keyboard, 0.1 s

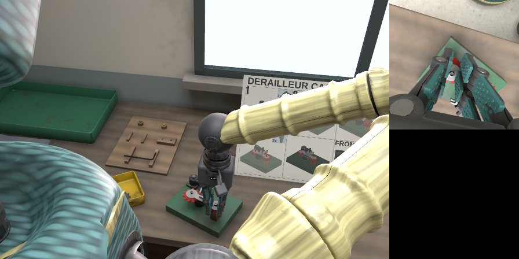R 45 801 706, -1 100 0, -98 0 20, 15. Camera 897, -1 62 78, 100 1 0

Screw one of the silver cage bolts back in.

> d2 r1 w1 q11
